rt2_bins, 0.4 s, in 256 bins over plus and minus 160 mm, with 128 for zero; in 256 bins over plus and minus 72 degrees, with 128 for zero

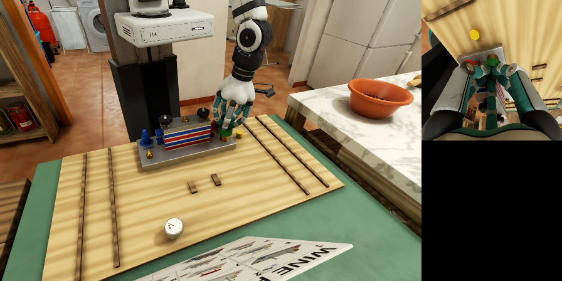R 505 11 107, -12 -14 -98, 8 -99 14, 23, tips 0 -18 146, 15 -5 146, 11 18 149, -11 15 147, -18 -6 147. Base. Camera 914 -370 481, -61 48 -63, 60 80 3

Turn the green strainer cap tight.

0 129 128 127 124 116 61 221 128 128 129 129 128 128 127 125 127 128 128 128 128 128 128 128 128 128
